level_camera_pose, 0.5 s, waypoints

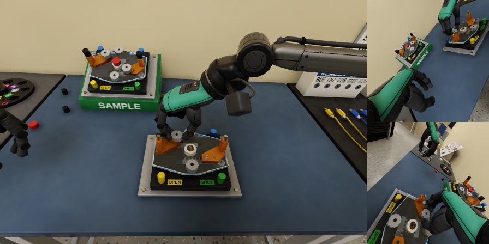R 3 299 277, -3 100 0, -98 -3 19, 21, tips 15 29 124, 23 66 125, 6 65 125, -10 40 66, -22 39 59. L -288 270 183, 0 100 0, -41 0 -91, 21, tips 15 -28 125, 24 -65 126, 6 -64 126, -10 -40 66, -22 -39 60. Base. Head -16 32. Camera 379, 4 69 73, 100 -6 0
R501575319497600500402497519021t500500500i500500500m500500500r500500500l500500500 L428567296500600500459500409021t500500500i500500500m500500500r500500500l500500500 B500500500 E500500

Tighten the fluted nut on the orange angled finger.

R500575319499600503454497589003t503525491i498486496m499488495r500500495l501501496 Lt500501500r500500499 E499500
